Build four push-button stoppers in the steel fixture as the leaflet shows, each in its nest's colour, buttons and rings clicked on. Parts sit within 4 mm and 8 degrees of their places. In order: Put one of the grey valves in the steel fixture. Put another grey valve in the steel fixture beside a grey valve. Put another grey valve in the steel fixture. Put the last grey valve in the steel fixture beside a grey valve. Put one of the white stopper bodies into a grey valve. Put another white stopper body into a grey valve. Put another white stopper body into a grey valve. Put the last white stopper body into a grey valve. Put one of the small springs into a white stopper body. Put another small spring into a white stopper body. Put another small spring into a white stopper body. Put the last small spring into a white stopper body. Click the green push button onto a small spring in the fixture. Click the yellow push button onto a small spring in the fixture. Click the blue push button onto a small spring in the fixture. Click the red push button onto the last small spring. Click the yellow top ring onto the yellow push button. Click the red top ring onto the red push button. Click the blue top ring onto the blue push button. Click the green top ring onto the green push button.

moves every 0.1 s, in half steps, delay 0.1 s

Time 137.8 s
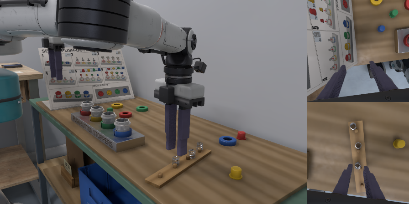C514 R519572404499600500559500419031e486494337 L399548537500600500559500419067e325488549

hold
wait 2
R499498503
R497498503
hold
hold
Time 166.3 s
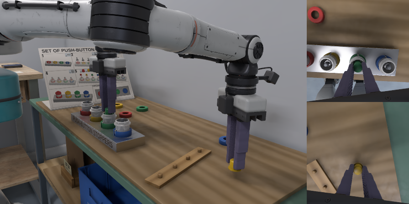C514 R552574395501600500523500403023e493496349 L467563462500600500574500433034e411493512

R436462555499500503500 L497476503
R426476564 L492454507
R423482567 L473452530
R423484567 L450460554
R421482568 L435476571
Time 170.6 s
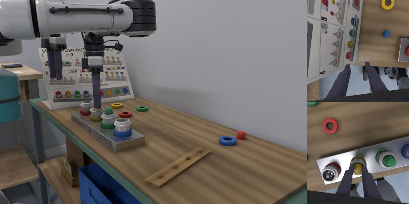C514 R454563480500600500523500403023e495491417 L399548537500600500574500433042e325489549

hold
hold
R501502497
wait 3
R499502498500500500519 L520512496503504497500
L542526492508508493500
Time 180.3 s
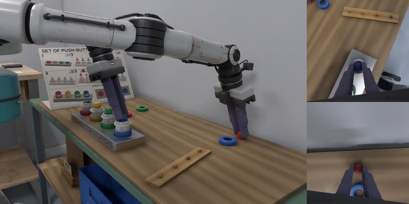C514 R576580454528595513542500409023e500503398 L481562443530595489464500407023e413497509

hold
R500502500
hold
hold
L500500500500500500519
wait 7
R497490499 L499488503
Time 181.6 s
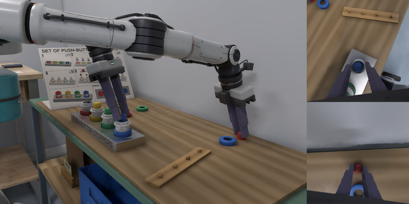C514 R576580454528595513542500409023e500503398 L481562443530595489464500407042e413497509

R496466500 L499466503
R478448509 L488446513501494502500
R445448519 L468438534502484506500
R420460525 L452450558501478508500
R404474529 L439476574501476508500
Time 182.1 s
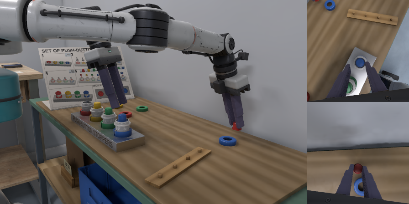C514 R570571456529595513542500409023e501498391 L477552447529595491470500405042e411491512

R398484531 L429494582501476508500
R397486534 L428500584502474510500
R397486534 L427500582502474510500
R397486532 L427502582502476510500
R397486532 L426502585500476511500
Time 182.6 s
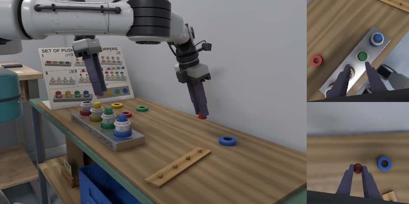C514 R539565466529595513542500409023e502493385 L457548472523597499495500400042e393487533

R397486534 L425500583500474511500
R397486534e498484529 L425500583500474511500
R398486531e496482540 L427502582499474509500
R397486532 L427502582499476509500
R397486534 L426500581497476510500
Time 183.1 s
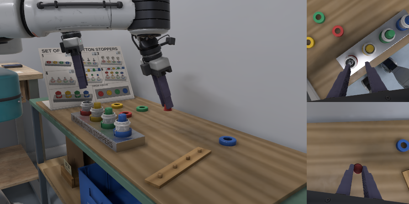C514 R514561474529595513542500409023e502490391 L439548493516599503517500402042e376488544

R399484533 L426498581497474510500
R398486531 L426500581497474510500
R399486533 L427500582497476510500e407496511
R397486534 L429500582499476509500
R397486532 L428500580497476510500
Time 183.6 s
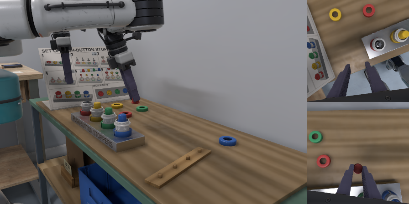C514 R485557484529595513542500409023e498488407 L418548515507600502540499408042e349489551

R398484531 L429500577497476508500
R399486533 L437500568498478507500
R398486531 L449498557498484505500
R403490532 L468498538499492503500
R408500530 L487500516501496502500
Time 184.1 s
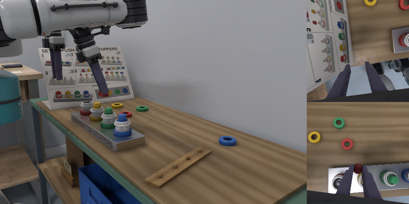C514 R454553493529595513542500409023e485485432 L400548536501600499559499419042e325491549

R427516522
R459532512
R485532506
R496516501
L500500500
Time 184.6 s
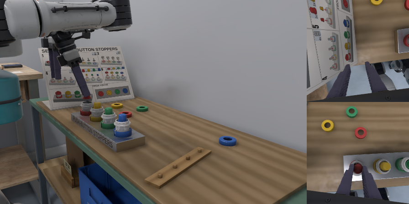C514 R441558498529595513542500409023e478488440 L399548537500600500560500420042e325491549

hold
hold
R500508500
R503518501
R503520501
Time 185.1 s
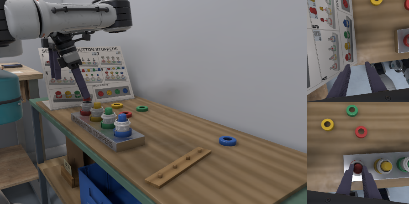C514 R441559498528595513542500409023e478488440 L399548537500600500560500420042e325491549

R500518500
R500516500
R500514500
R500516500
R502518499
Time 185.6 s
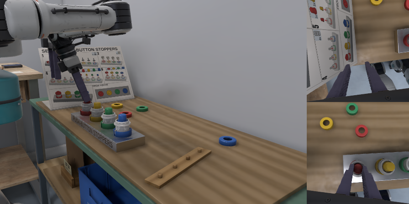C514 R441562498529595513542500409023e478490440 L399548537500600500560500420042e325491549

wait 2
R501512497
R501504497
hold
R499504498
hold
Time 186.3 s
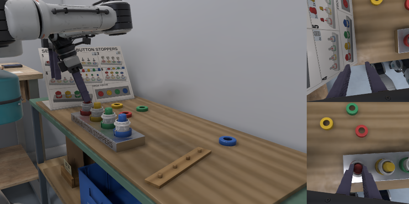C514 R441562498529595514542500409023e478490440 L399548537500600500560500420042e325491549

hold
R500500500500500500500
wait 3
R500500500500500500519 L520510503500498500527
L544520508500496500500
L565530513500494500500
R500496500 L581536515500492500500
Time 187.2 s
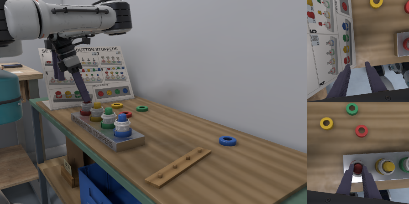C514 R441562498529595514542500409023e478490440 L404550538500600500561500421042e330491550

R502478499 L591540518500492500500
R507456495498498501500 L593542519502492499500
R533448485 L593542519502492499500
R561454474499500503500 L593542519501492497500
R580478464 L597542518501490497500
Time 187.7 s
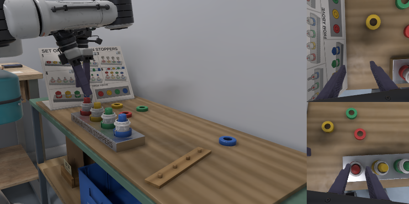C514 R444554496529595513543500410042e481486437 L428561543499600500567500426069e354496551

R593504459497500503527 L596542520502490499500
R600518459497500503500 L593540519501492497500
R600520459497502503500 L589538519503492497500
R597520457 L575532516503494497500
R597518457499500503500 L556526512502496499500
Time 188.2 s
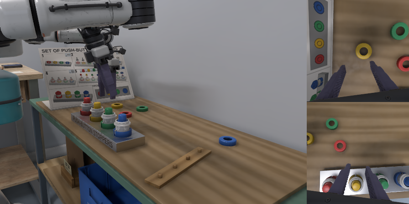C514 R472555484525596511542500409057e497487411 L456573548499600499573500432069e383502540

R597518457499500503500 L532514509
R599518457499500503500
R598518459497500503500 L501500502501500497500
R598518459
R597518457498500501500 L500500500
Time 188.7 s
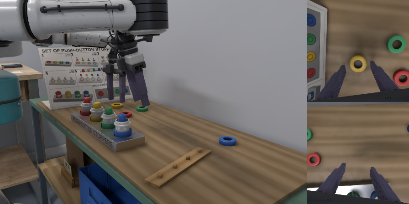C514 R499560472521597510542500409069e502491390 L461576549500600500574500433069e388502537

R597518457499500503500
R597518457
R598518459499500503500
R598518459497500503500
R597518457
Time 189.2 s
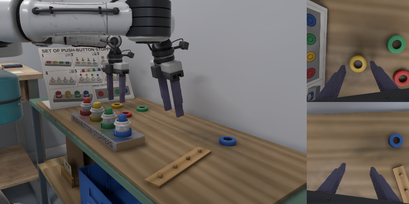C514 R524564461518598509543501410069e502494381 L461575549500600500574500433069e387502537

R597518457498502501500
R600516459499502503500
R596516460
R590520462498500501500
R568526471
